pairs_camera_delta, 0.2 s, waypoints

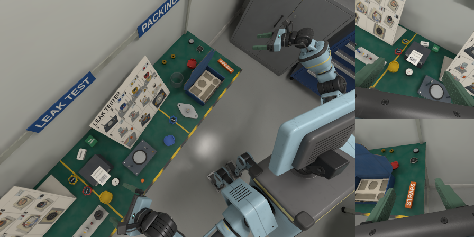R 435 -419 931, -77 -19 61, 43 -86 28, 75. L -210 307 622, -79 -10 61, 31 -92 25, 110. Base. Camera 1003, 6 -25 -97

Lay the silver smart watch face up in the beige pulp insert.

R: position x=-4 y=-19 z=+8 rotation rx=-1.9 ry=+3.9 rz=+4.8 | L: position x=+0 y=+0 z=+0
